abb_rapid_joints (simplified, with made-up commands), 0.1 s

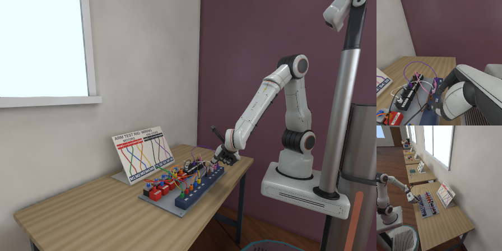R joints -54 11 133 155 -84 40, 438 159 151, 61 -7 -79, -12 -99 0, 9, tips 21 45 177, 22 89 178, 9 62 100, -14 59 90, -31 57 81. Torso joints 520. Base. Camera 69 1027 533, 52 -83 -19, -85 -53 2
MoveAbsJ [-54.5,10.5,132.5,155.0,-83.9,40.4], v10, fine, tool0;
g_MoveTo 9.3;
Set_thumb [21.2,44.8,176.5];
Set_index [21.9,88.7,178.3];
Set_middle [9.2,62.0,99.6];
Set_ring [-14.4,58.5,89.7];
Set_little [-31.0,56.6,80.9];
Set_torso [520.4];
Set_base [0.0,0.0,0.0];

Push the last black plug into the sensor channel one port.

MoveAbsJ [-54.6,0.3,134.3,155.2,-87.8,32.0], v500, fine, tool0;
g_MoveTo 9.1;
Set_thumb [20.8,44.6,176.7];
Set_index [21.3,88.4,177.5];
Set_middle [8.9,61.9,102.2];
Set_ring [-14.4,58.2,91.7];
Set_little [-30.1,56.4,82.2];
Set_base [0.0,-0.1,0.0];
